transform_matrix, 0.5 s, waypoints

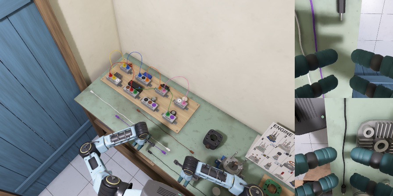R 323 -74 92, -2 -7 -100, 97 -25 0, 13, tips 19 -15 109, 19 15 109, -19 15 109, -19 -14 109. L 410 248 94, 2 7 -100, -97 26 0, 13, tips 19 15 109, 19 -14 109, -19 -15 109, -19 15 109. Base. Camera -7 -14 1408, 47 23 -85, 39 -92 -3
right matrix: 0.253 0.967 -0.017 0.323 0.965 -0.254 -0.066 -0.074 -0.068 0.000 -0.998 0.092; gripper: 0.013; thumb: 0.019 -0.015 0.109; index: 0.019 0.015 0.109; middle: -0.019 0.015 0.109; ring: -0.019 -0.014 0.109
left matrix: -0.262 -0.965 0.016 0.410 -0.963 0.262 0.068 0.248 -0.070 0.002 -0.998 0.094; gripper: 0.013; thumb: 0.019 0.015 0.109; index: 0.019 -0.014 0.109; middle: -0.019 -0.015 0.109; ring: -0.019 0.015 0.109
base: 0.000 0.000 0.000

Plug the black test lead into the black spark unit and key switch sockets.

right matrix: 0.253 0.967 -0.018 0.323 0.965 -0.254 -0.067 -0.074 -0.069 0.000 -0.998 0.092; gripper: 0.014; ring: -0.019 -0.015 0.109
left matrix: -0.262 -0.965 0.017 0.410 -0.963 0.262 0.066 0.248 -0.068 0.001 -0.998 0.094; thumb: 0.019 0.016 0.109; index: 0.019 -0.015 0.109; middle: -0.019 -0.014 0.109
base: -0.013 -0.049 0.000
